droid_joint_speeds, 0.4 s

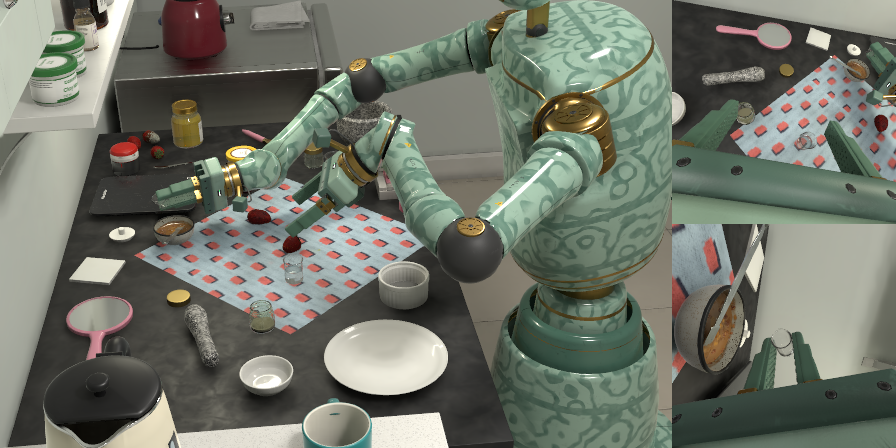R joints 89 16 -105 54 -27 -34 -153, 821 -94 87, 95 28 -11, -1 39 92, 20. L joints 89 51 -73 132 70 -100 -79, 562 171 187, 76 -10 -65, -13 -99 0, 101. Torso joints 204. Base. Camera 565 1678 1016, -4 -87 -49, -100 6 -3

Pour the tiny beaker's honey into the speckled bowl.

[0.10, 0.00, 0.04, -0.02, 1.08, 0.30, 0.06, 0.86, 0.00, 0.00, 0.00, 0.00, 0.00, 0.00, 0.00, 0.08, 0.000, 0.000, 0.000, 0.000]
